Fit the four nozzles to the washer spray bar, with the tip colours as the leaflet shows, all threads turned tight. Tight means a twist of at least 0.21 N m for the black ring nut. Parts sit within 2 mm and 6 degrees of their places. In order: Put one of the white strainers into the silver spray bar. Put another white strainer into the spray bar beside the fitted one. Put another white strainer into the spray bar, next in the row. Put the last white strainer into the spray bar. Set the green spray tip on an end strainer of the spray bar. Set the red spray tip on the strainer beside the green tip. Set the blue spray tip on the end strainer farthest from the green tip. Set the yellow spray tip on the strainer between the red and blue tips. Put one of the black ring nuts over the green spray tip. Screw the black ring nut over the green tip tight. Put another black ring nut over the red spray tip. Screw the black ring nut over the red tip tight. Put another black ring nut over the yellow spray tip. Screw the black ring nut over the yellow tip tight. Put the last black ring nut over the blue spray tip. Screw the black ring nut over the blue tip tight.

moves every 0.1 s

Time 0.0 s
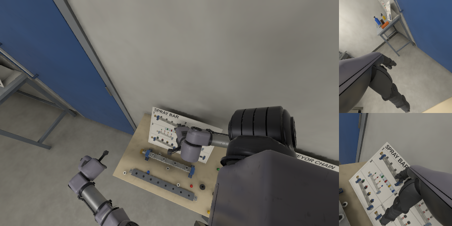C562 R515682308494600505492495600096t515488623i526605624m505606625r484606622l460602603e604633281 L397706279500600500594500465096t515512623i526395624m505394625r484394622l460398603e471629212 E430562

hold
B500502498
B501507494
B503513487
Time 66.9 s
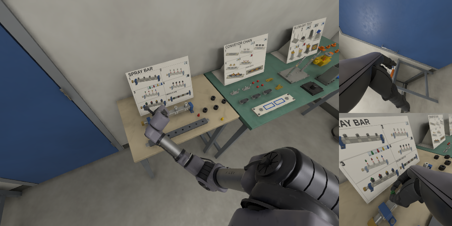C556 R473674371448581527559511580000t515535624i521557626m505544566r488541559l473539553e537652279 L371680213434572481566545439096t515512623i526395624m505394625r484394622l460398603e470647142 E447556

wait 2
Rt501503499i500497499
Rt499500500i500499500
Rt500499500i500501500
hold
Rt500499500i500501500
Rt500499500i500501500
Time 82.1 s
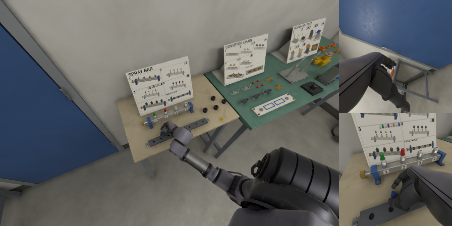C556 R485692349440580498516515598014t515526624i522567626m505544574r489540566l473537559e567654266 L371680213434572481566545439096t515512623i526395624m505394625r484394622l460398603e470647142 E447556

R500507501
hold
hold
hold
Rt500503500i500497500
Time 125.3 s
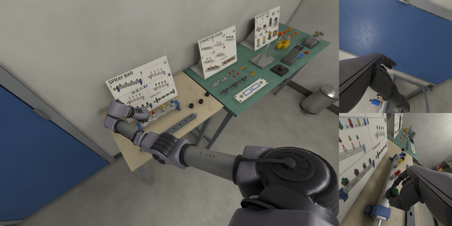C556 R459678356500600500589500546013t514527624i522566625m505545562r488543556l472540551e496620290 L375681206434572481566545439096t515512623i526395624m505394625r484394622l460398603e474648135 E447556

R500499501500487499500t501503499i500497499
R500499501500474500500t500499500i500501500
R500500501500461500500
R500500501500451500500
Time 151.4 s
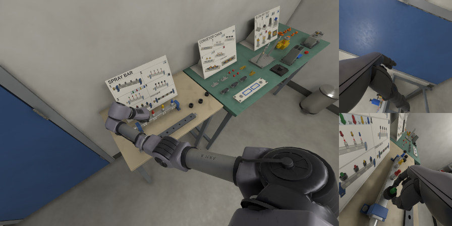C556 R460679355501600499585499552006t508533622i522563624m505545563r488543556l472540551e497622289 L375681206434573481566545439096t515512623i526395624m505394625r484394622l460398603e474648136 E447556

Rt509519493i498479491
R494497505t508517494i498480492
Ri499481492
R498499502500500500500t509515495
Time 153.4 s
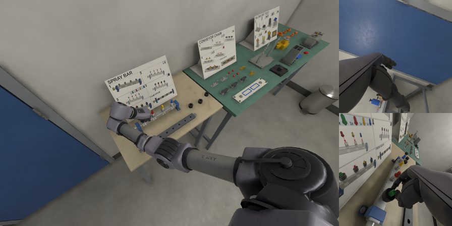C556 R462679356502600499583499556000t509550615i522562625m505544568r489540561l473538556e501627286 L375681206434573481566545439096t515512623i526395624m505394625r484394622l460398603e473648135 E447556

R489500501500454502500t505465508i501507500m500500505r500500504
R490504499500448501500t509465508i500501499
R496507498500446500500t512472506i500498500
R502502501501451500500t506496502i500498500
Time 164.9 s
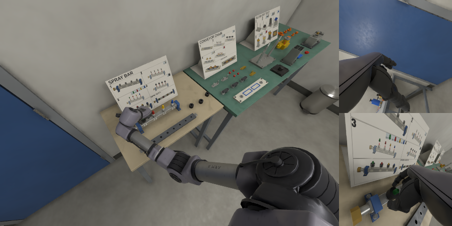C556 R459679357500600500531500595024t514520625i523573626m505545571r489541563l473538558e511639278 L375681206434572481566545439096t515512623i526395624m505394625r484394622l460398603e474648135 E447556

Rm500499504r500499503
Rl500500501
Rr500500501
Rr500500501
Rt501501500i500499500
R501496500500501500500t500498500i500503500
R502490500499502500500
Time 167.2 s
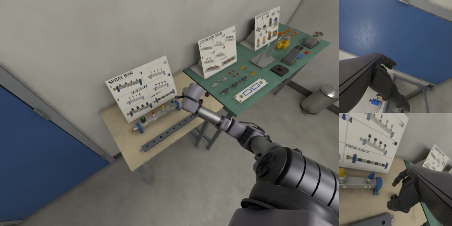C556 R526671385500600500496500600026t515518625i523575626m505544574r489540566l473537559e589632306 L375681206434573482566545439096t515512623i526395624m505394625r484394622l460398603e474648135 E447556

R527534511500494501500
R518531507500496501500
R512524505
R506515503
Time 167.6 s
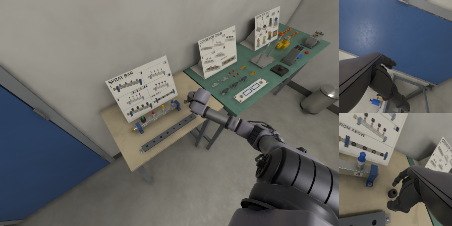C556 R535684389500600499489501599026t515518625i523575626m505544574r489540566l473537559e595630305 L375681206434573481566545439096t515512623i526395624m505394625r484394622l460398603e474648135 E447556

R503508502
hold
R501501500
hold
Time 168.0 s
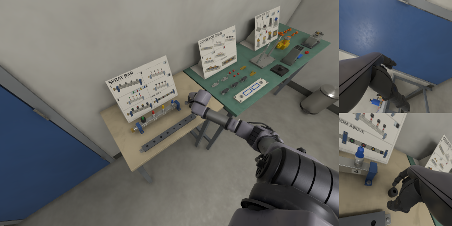C556 R536686390500600499489501599026t515518625i523575626m505544574r489540566l473537559e594631304 L375681206434572481566545439096t515512623i526395624m505394625r484394622l460398603e474648135 E447556

hold
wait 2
R501503502
R503506505
R505511510
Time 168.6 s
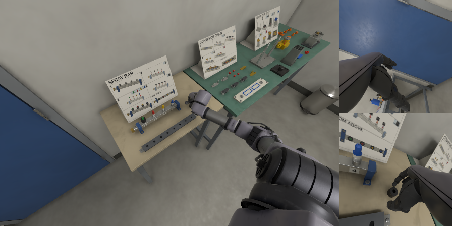C556 R537688391500600499489501599026t515518625i523575626m505544574r489540566l473537559e594631304 L375681206434572481566545439096t515512623i526395624m505394625r484394622l460398603e474648135 E447556

R507514513
R506515511
R505514507
R503512504
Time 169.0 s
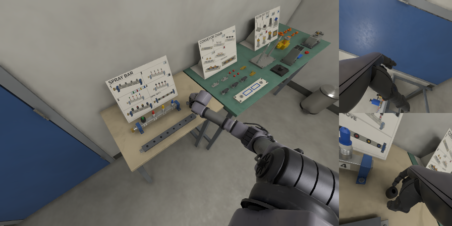C556 R540693395500600499489501599026t515518625i523575626m505544574r489540566l473537559e590633304 L375681206434572481566545439096t515512623i526395624m505394625r484394622l460398603e474648135 E447556

R501507502
R500503501
hold
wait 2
Rt500506500i499496500
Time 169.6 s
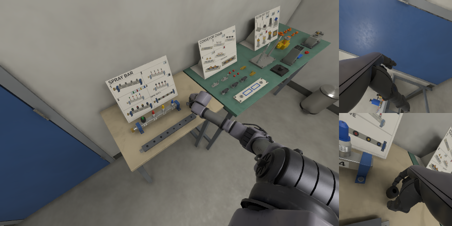C556 R540695396500600499489500599026t515518625i523575626m505544574r489540566l473537559e588634304 L375681206434572481566545439096t515512623i526395624m505394625r484394622l460398603e474648135 E447556

Rt500507500i499494500
Rt500507500
Rt500506500i499494500
Rt500506500i499494500
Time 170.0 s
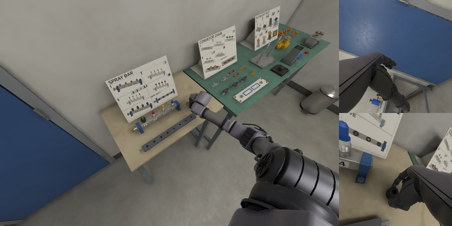C556 R540695396500600499489500599016t515525625i522569626m505544574r489540566l473537559e588634304 L375681206434572481566545439096t515512623i526395624m505394625r484394622l460398603e474648135 E447556

Rt501501500i500496500
Rt501506498i500494498r500500499
Rt501512496i499489496m500500497r500500497l500500498
Rt502517495i499486495
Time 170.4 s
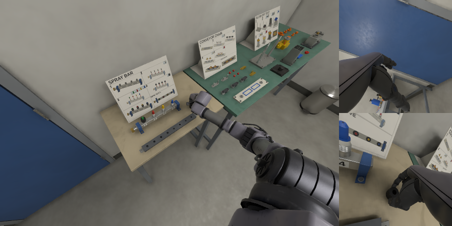C556 R540695396500600499489500599014t514527625i522567626m505544573r489540565l473537559e588634304 L375681206434572481566545439096t515512623i526395624m505394625r484394622l460398603e474648135 E447556

Rm500500497r500500497l500500497
R500497500i499486496m500500497r500500497
R500491500t503514496m500500497l500500498
R499481500500495500500m500500497r500500497l500500498
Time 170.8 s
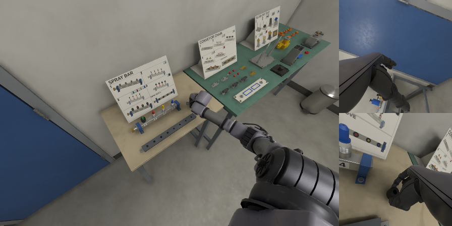C556 R540694395500600500489500599012t514528624i522567625m505544569r489540561l473537556e589633304 L375681206434572481566545439096t515512623i526395624m505394625r484394622l460398603e474648135 E447556

R497469500500487500500
R494460500500478500500m500500497r500501497l500500498
R491453499500470500500
R484453496500467500500m500500497r500501498l500501498
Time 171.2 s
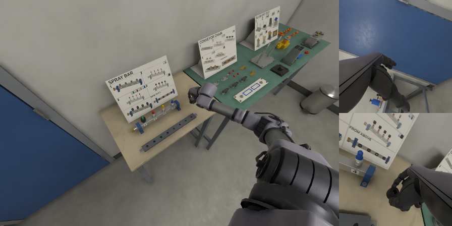C556 R537678395500600500461500592012t514528624i522567625m505544566r488541558l473537554e602618312 L375681206434573482566545439096t515512623i526395624m505394625r484394622l460398603e474648135 E447556

R474457492499465500500
R464468489499465500500m500501498r500501498l500501498
R457480488499466501500
R452490487499465501500
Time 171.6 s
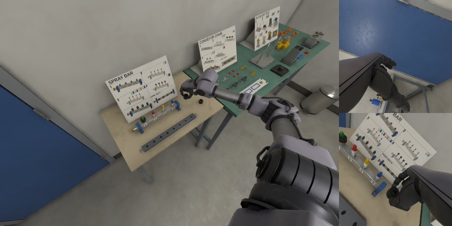C556 R524664391501600500421500561013t514528624i522567625m505545563r488542556l473539552e601609319 L375681206434572481566545439096t515512623i526395624m505394625r484394622l460398603e474648135 E447556

R450496487499465500500m500500499r500501500l500501499
R448498486500465500500
R449499486500465500500
R451500487500465500500
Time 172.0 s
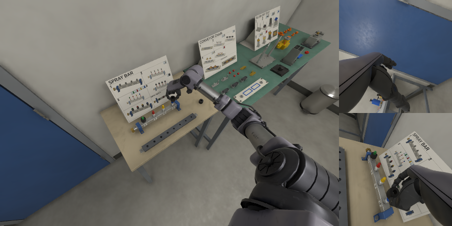C556 R502663385501600500401501514013t514528624i522567625m505545563r488543556l472539551e576624321 L375681206433572481566545439096t515512623i526395624m505394625r484394622l460398603e474648136 E447556

R449501487500465500500
R449501487500466500500
R453503487500467500500
R459504488500472500500
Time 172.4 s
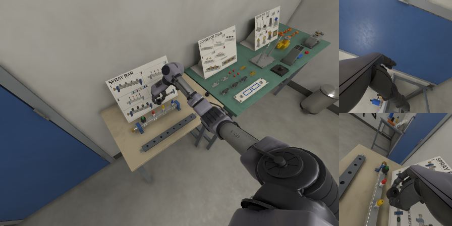C556 R481664379500600500407499464013t514528624i522567625m505545563r488543556l472539551e543622322 L375681206433572481566545439096t515512623i526395624m505394625r484394622l460398603e474648136 E447556

R466504490500481499500
R475504493501490499500
R485504496501496500500
R493503498
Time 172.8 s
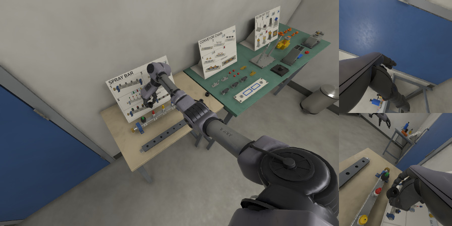C556 R469671375500600500415500447013t514528624i522567625m505545563r488543556l472539551e526622321 L373686206433572482566545439096t515512623i526395624m505394625r484394622l460398603e472654135 E447556

hold
R499500500
hold
hold
hold
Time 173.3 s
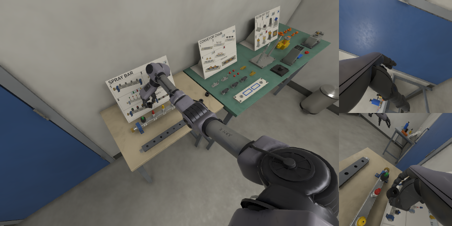C556 R469666376500600500415500447013t514528624i522567625m505545563r488543556l472539551e526616322 L375681206434572481566545439096t515512623i526395624m505394625r484394622l460398603e474648135 E447556

hold
Rt504514497l500501500
hold
hold
R503500494
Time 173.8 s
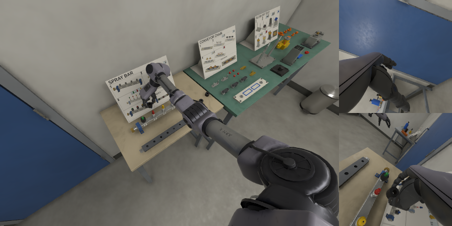C556 R469666376500600500415500447013t515528624i522567625m505545563r488543556l472540551e526616322 L375681206434572481566545439096t515512623i526395624m505394625r484394622l460398603e474648135 E447556

R507501489
R511503485
R511503484
R508503489
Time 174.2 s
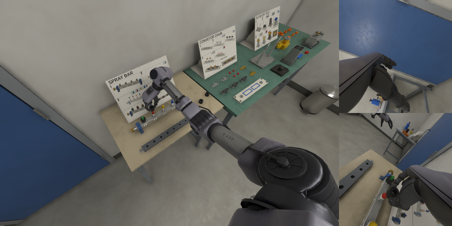C556 R472667370500600501415500447013t515528624i522567625m505545563r488543556l472540551e534624319 L375681206434573481566545439096t515512623i526395624m505394625r484394622l460398603e474648135 E447556

R504505494
R501508498
R500510499
R500511499
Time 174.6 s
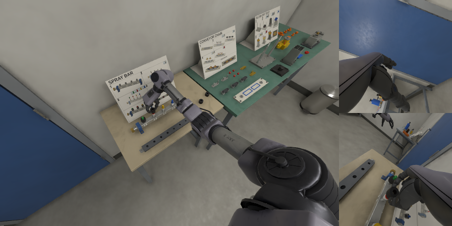C556 R473670368500600500415500447013t515528624i522567625m505545563r488543556l472540551e536626317 L375681206434572481566545439096t515512623i526395624m505394625r484394622l460398603e474648135 E447556

R500511500
R500511500
R500510500
R500510500
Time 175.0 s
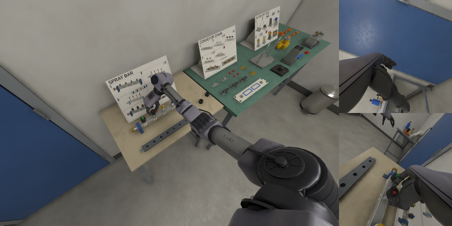C556 R474675368500600500415500447013t515528624i522567625m505545563r488543556l472540551e536627317 L375681206434572481566545439096t515512623i526395624m505394625r484394622l460398603e474648135 E447556

R500510500
R500508501
R500506500
R500503500
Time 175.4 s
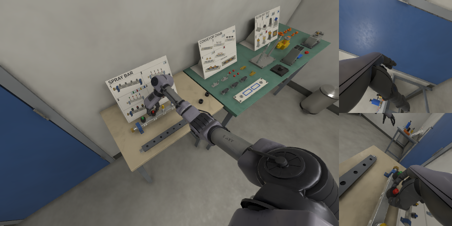C556 R474678368500600500415500447013t515527624i522566625m505545563r488543556l472540551e535627316 L375681206434572481566545439096t515512623i526395624m505394625r484394622l460398603e474648135 E447556

hold
hold
R500501500500513500500
R500501500500527500500
R501502500500540500500
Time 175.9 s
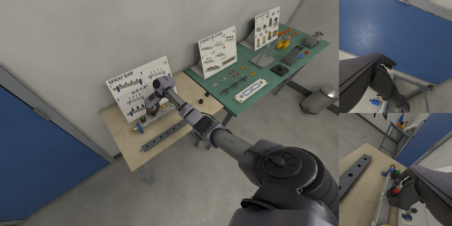C556 R473684367500600500407500464013t515527624i522566625m505545563r488543556l472540551e539637313 L374687206434573482566545439096t515512623i526395624m505394625r484394622l460398603e472654135 E447556

R501502501500550500500
R502501500500556500500t501514496
R502501500501557500500
R502502500501556500500
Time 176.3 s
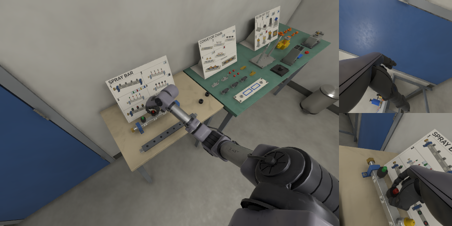C556 R474678368501600499408501539013t514528624i522567625m505545563r488543556l472540551e549643301 L375681206434573481566545439096t515512623i526395624m505394625r484394622l460398603e474648135 E447556

R502501500501556500500
R503501500501556500500
R503501500501557499500
R503501500501556498500
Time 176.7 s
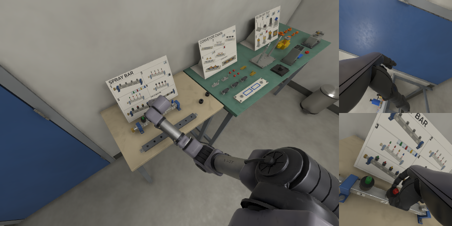C556 R474678368499600499467501594013t514528624i522567625m505545563r488543556l472540551e537647287 L375681206434572481566545439096t515512623i526395624m505394625r484394622l460398603e474648136 E447556

R503501499501556498500
R503501499501556498500
R503501499501557498500
R502501499500557499500
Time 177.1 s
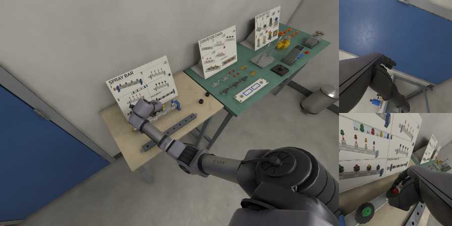C556 R474684367499600500548501588013t515527624i522566625m505545563r488543556l472540551e518646286 L373686206433572482565545439096t515512623i526395624m505394625r484394622l460398603e472654135 E447556

R502501499500555499500
R502501498500549499500
R502501498499538499500
R503501498499523499500
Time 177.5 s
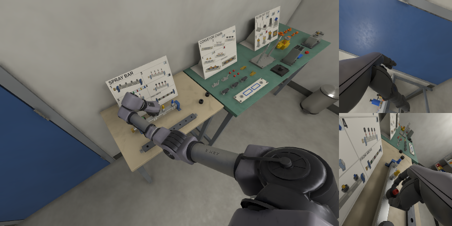C556 R474684367499600501593500536014t514526624i522565625m505545563r488543556l472540551e504630296 L373686206433572482565545439096t515512623i526395624m505394625r484394622l460398603e472654135 E447556

hold
hold
hold
R502500499499487500500t501512497i499491497
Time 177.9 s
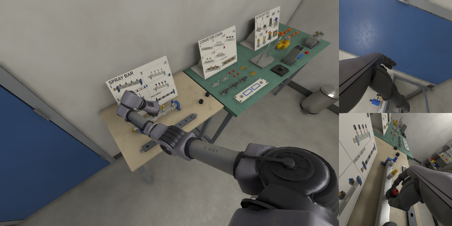C556 R474684367500600501596500529014t515526624i522565625m505545563r488543556l472540551e503628297 L373686206433572482565545439096t515512623i526395624m505394625r484394622l460398603e472654134 E447556

R501499500499473500500t501504499i500497499
R502500500499459500500t500499500i500501500
R502500501500450500500
R502500501500445500500t499499500i500501500
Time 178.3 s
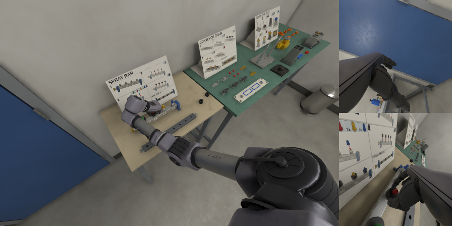C556 R474684367500600499567501574017t515524625i522567625m505545563r488543556l472540551e513641289 L373686206434572482566545439096t515512623i526395624m505394625r484394622l460398603e472654135 E447556

R501500501500444500500
R500499502501444501500t499498500i500502500
R499499501501443501500
R499499501501443501500i500501500m500500501
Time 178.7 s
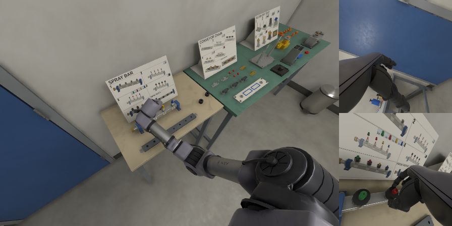C556 R475678368501600499492501600019t514523625i522569625m505545563r488543556l472540551e531646285 L375681206434573482566545439096t515512623i526395624m505394625r484394622l460398603e474648135 E447556

R499498502500444501500m500499503r500499503l500499502
R499498502500443501500m500499504l500499503
R498498501500444502500t501500500m500499504r500498504l500499503
R498498500500444502500r500499502l500499502
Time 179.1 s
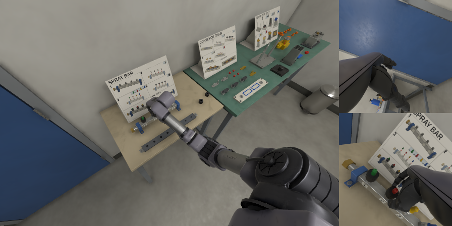C556 R474679369502600499422502563019t514522625i522569625m505544566r488542559l472539553e546645295 L375681206434573482566545439096t515512623i526395624m505394625r484394622l460398603e474648135 E447556

R498498500500443502500m500500502r500499502l500499502
R498498500499443501500
R498498500499444501500m500500501
R498497500499444502500
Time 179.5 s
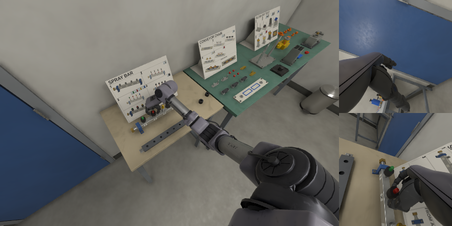C556 R474679369502600500401502486019t515522625i522570625m505543568r489541561l473538555e544635310 L375681206434572481566545439096t515512623i526395624m505394625r484394622l460398603e474648135 E447556

R499498500500445502500
R498498500500451501500t500501500m500500501r500500501l500500501
R498497499499461501500
R498497498499477501500
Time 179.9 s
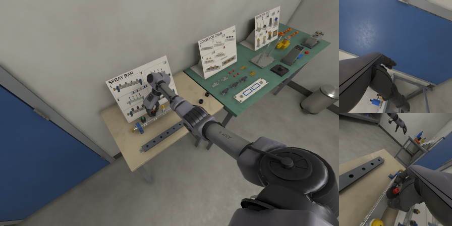C556 R474678368500600500433500426019t515523625i522569625m505543569r489541562l473538556e524617320 L375681206433572481566545439096t515512623i526395624m505394625r484394622l460398603e474648135 E447556

Rm500500502r500500502l500500501
Rm500500503r500499503l500499502
Ri500501500m500500504l500499503
Rr500500502
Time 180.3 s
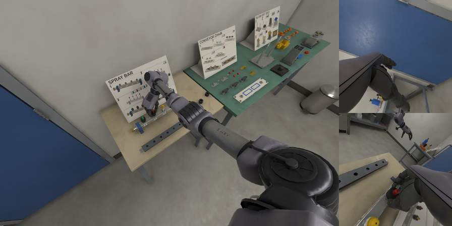C556 R473678368500600499439499421018t515523625i522569625m505543571r489540564l473538558e521614321 L375681206434572481566545439096t515512623i526395624m505394625r484394622l460398603e474648135 E447556

Rm500500502
Rr500500501
R500500501
hold
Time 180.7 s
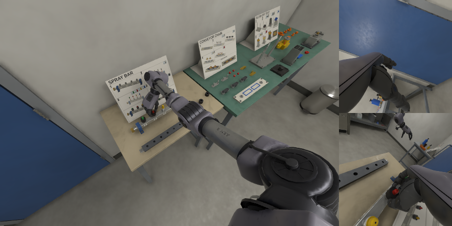C556 R473678368500600499439500421019t515523625i523570625m505543574r489540566l473537559e521613321 L375681206434572481566545439096t515512623i526395624m505394625r484394622l460398603e474648135 E447556

hold
hold
R500500500501504500500t500502500i500499500
R500500500501510500500t500505500i500496500
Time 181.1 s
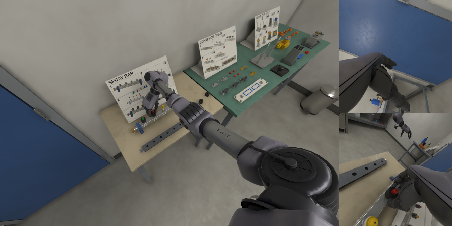C556 R472683368500600500435500424018t515524625i522570625m505543574r489540566l473537559e522621319 L373686206434572482566545439096t515512623i526395624m505394625r484394622l460398603e472654135 E447556

R501501500500518500500
R501501501500527500500t500501500i500499500
R501500501500538500500t501509498i499492498m500500499r500500499l500500499
R501500500500549500500t502518495i499483495m500500497r500500497l500500497
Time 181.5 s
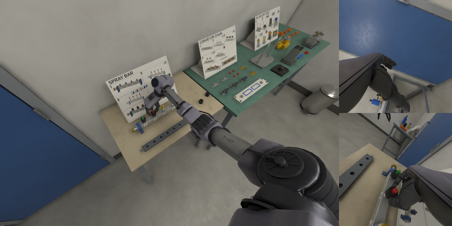C556 R473683368501600500408501461013t515527624i522568625m505543574r489540565l473537559e535634315 L374687206434573482566545439096t515512623i526395624m505394625r484394622l460398603e472654134 E447556

R501501499500552501500t502520494i498480493
R501501500501555501500t503520494m500500497r500500497
R501500500501555501500t505517495i499483495m500500497r500500497l500500498
R501500500501553501500i499485496m500500497l500500498
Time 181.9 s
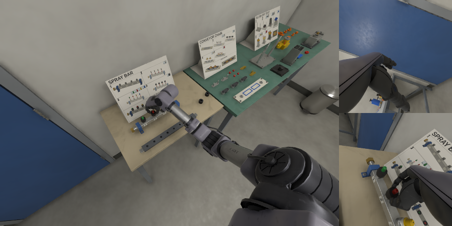C556 R474678369501600499408501538012t513528624i522566625m505543569r489540561l473538556e549641303 L375681206434573481566545439096t515512623i526395624m505394625r484394622l460398603e474648135 E447556

R501500500501553501500t506515496m500500497r500500497l500500498
R501500500501555500500t505514497i499486496m500500497r500501497l500501498
R500500500501554499500t504512497i499487496m500500497l500501498
R500500500501555499500t503511498i499489497m500500497r500501498l500501498
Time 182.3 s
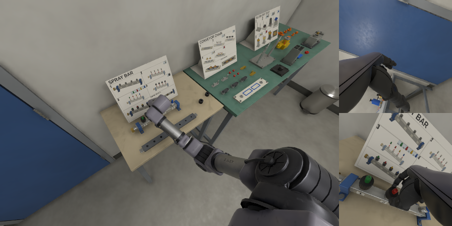C556 R475678368499600499463501593012t514527624i522566625m505543566r488541558l473538553e540647289 L375681206434572481566545439096t515512623i526395624m505394625r484394622l460398603e474648136 E447556

R500500500501553499500t503510498i499491497m500500497r500501498l500501498
R500500499501554498500t503509498m500501498
R500500499500554498500i499493498r500501499l500501499
R499500499500554498500i499492498m500501499r500501499l500501499
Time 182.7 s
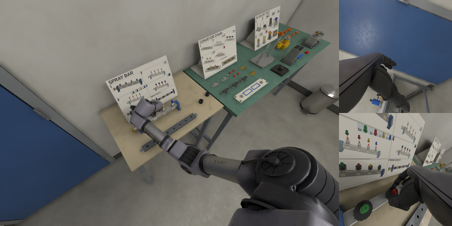C556 R475678368499600499541501591014t514527625i522566625m505544563r488542556l472539551e523643286 L375681206434572481566545439096t515512623i526395624m505394625r484394622l460398603e474648136 E447556

R499500500500554498500t503511497i499491497
R499500500500553498500t503513497i499490497
R500499500500547498500i499490497
R500499500500537499500t505517496i499487497
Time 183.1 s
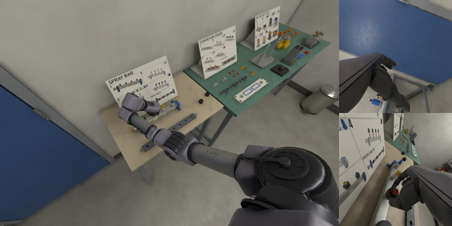C556 R474684367499600500588501547013t513527624i522566625m505545563r488543556l472540551e506634294 L373686206433572482565545439096t515512623i526395624m505394625r484394622l460398603e472654135 E447556

R500499500500521499500i499486496
R501499500
Rt506515496i499487496
Rt505513497i499489497
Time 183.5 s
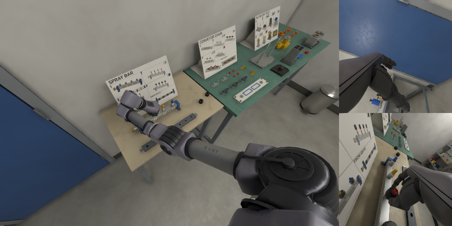C556 R474678367500600500595500530013t514527624i522566625m505545563r488543556l472540551e503622298 L375681206434572481566545439096t515512623i526395624m505394625r484394622l460398603e474648135 E447556

R501500501500498499500t503509498i499493498
R501500501500488499500t501503499i500497499
R501500501499475500500t499500500i500501500
R501500501499460500500t499500500
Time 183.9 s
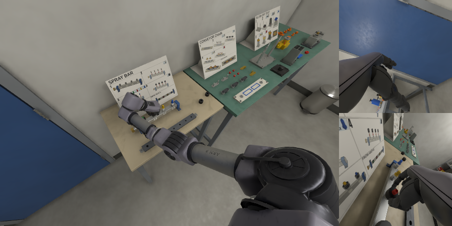C556 R474678368500600499585501553016t514525625i522567625m505545563r488543556l472540551e507627295 L375681206434573481566545439096t515512623i526395624m505394625r484394622l460398603e474648135 E447556

R501500501500450500500t499500500i500501500
R501501500500446500500i500501500
R501501501500445500500t500499500i500502500
R500500502501445500500t500498500i500502500
